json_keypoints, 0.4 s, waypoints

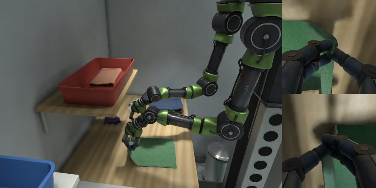R 568 -64 121, 18 0 -98, -98 -10 -18, 0, tips 0 -1 144, 12 -2 144, -12 5 147. L 560 157 115, 17 1 -99, 98 3 17, 0, tips 0 8 145, 12 -3 147, -12 -3 146. Base. Camera 392 937 806, 13 -89 -43, -99 -14 0
{"right": {"points": [547.1, -63.5, 238.8, 578.1, -62.7, 122.4, 558.5, -64.6, 118.9], "thumb": [0.0, -1.2, 143.9], "index": [11.5, -1.9, 144.2], "middle": [-11.5, 5.5, 147.2]}, "left": {"points": [539.4, 155.7, 233.3, 569.9, 156.8, 116.8, 550.2, 156.2, 113.4], "thumb": [0.0, 7.7, 144.8], "index": [11.5, -3.0, 147.0], "middle": [-11.5, -2.9, 145.7]}, "base": [0.0, 0.0, 0.000]}

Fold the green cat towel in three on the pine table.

{"right": {"points": [478.0, -66.2, 191.8, 533.3, -65.4, 84.8, 515.0, -67.3, 77.2], "thumb": [0.0, 27.3, 122.8], "index": [11.5, -21.4, 131.5], "middle": [-11.5, -22.3, 130.9]}, "left": {"points": [476.5, 154.0, 188.7, 531.5, 155.4, 81.6, 513.1, 154.8, 73.9], "thumb": [0.0, -23.6, 123.9], "index": [11.5, 24.4, 130.3], "middle": [-11.5, 20.1, 132.0]}, "base": [-0.1, 0.0, 0.000]}
